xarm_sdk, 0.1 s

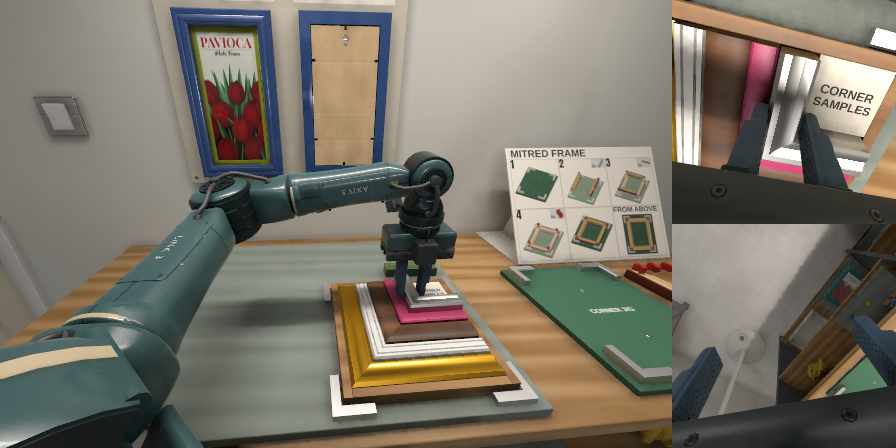R 323 -355 337, 0 0 -100, 0 100 0, 110. L 498 189 64, 0 0 -100, 67 -74 0, 27. Base. Head 37 24. Camera 103 56 366, 73 56 -40, 61 -79 0
right.set_servo_cartesian([323.3, -355.3, 336.6, -180.0, 0.0, -179.9])
right.set_gripper_position(850)
left.set_servo_cartesian([497.6, 189.4, 64.1, -179.9, -0.2, 42.4])
left.set_gripper_position(209)
base.move(0.0, 0.0, 0.0)
head.move(37.5, 23.8)

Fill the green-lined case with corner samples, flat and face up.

right.set_servo_cartesian([323.1, -355.4, 336.7, -180.0, 0.0, -179.9])
left.set_servo_cartesian([499.0, 189.2, 60.1, -180.0, -0.3, 42.3])
left.set_gripper_position(123)
base.move(0.0, 0.1, 0.0)
head.move(37.4, 23.8)
